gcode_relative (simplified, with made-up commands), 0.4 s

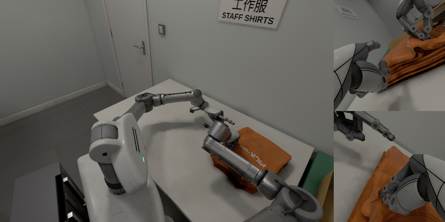R 628 67 80, 9 0 -100, 100 -1 9, 0, tips 18 48 132, 26 53 135, 6 44 131, -11 51 131. L 718 203 62, 16 -52 -84, -26 80 -54, 0, tips 27 -86 102, 29 -155 104, 6 -43 72, -11 -40 63. Base. Camera 52 -257 792, 40 67 -63, 85 -53 -2

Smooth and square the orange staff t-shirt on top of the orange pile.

T1 G91 G1 X2.5 Y-0.1 Z0.0 A0.1 B0.6 C0.0 S0.0
